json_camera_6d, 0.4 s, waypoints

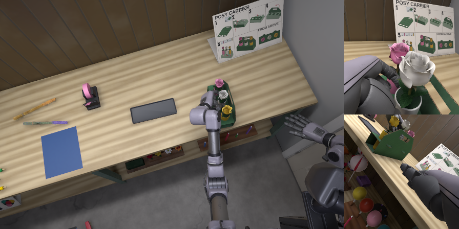R 623 102 1288, -11 16 98, -71 -70 3, 28, tips 56 104 74, 30 140 101, 5 153 102, -20 144 98, -44 120 89. L 245 -71 1327, 71 11 69, 21 91 -36, 24, tips 15 -19 124, 23 -71 125, 5 -45 63, -12 -42 56, -28 -40 51. Base. Camera 2144, -8 -34 -94
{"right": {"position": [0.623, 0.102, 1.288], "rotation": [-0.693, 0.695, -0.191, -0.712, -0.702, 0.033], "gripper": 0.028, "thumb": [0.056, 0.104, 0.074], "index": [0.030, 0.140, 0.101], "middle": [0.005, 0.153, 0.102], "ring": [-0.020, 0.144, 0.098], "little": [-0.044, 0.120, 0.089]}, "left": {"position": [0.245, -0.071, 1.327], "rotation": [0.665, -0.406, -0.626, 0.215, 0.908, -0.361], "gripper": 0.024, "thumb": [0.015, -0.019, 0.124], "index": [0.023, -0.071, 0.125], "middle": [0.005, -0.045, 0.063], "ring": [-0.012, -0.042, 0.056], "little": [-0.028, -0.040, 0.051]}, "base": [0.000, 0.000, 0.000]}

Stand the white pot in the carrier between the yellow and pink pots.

{"right": {"position": [0.623, 0.101, 1.288], "rotation": [-0.692, 0.695, -0.195, -0.713, -0.701, 0.034], "gripper": 0.027, "thumb": [0.056, 0.104, 0.074], "index": [0.030, 0.143, 0.097], "middle": [0.005, 0.153, 0.102], "ring": [-0.020, 0.145, 0.097], "little": [-0.045, 0.122, 0.085]}, "left": {"position": [0.247, -0.064, 1.345], "rotation": [0.665, -0.407, -0.626, 0.216, 0.907, -0.360], "gripper": 0.009, "thumb": [0.018, -0.034, 0.122], "index": [0.022, -0.056, 0.121], "middle": [0.005, -0.045, 0.063], "ring": [-0.011, -0.041, 0.057], "little": [-0.027, -0.040, 0.051]}, "base": [0.000, 0.000, 0.000]}
